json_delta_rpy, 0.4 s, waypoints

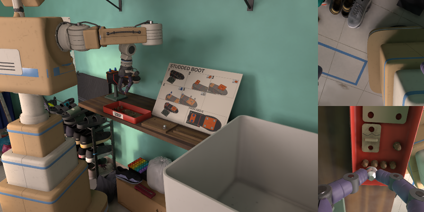R 287 -353 873, 7 14 -99, -91 42 -1, 7, tips 0 -12 145, 0 12 146. L 272 218 727, 0 0 -100, 0 -100 0, 126, tips 0 75 146, 0 -74 147. Base. Camera -911 -860 1269, 91 24 -35, 25 -97 0

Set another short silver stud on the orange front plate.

{"right": {"position": {"x": 30.0, "y": 52.5, "z": 56.3}, "rotation": {"roll": -7.4, "pitch": 3.3, "yaw": 51.5}, "grip": 0.00, "thumb": {"thumb_x": 0.0, "thumb_y": 18.6, "thumb_z": -10.1}, "index": {"index_x": 0.0, "index_y": -29.8, "index_z": -16.7}}, "left": {"position": {"x": -0.2, "y": 0.4, "z": 0.2}, "rotation": {"roll": -0.1, "pitch": 0.0, "yaw": 0.0}}, "base": {"forward": 0.0, "left": 0.1, "turn_left": 0.0}}
